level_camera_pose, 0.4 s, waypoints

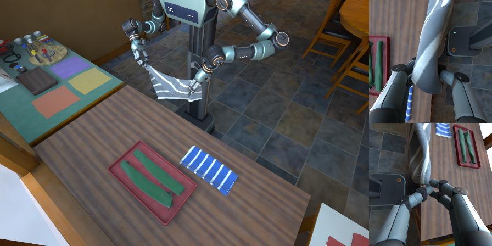R -251 676 1002, 33 75 -58, -58 -32 -75, 0, tips 0 -3 143, 12 6 146, -12 3 146. L 49 672 770, -39 91 10, 60 18 78, 0, tips 0 5 143, 12 -7 145, -12 -8 145. Base. Camera 1724, 0 78 62, 100 0 0
R437669501533575442442468425000t500500500i500500500m500500500 L512668442461591510560518578000t500500500i500500500m500500500 B500500500

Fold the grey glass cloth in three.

R442675503536576446441474424000t500515491i500484492m500488493 L516673445466593512561513578000t500487493i500511495m500513494
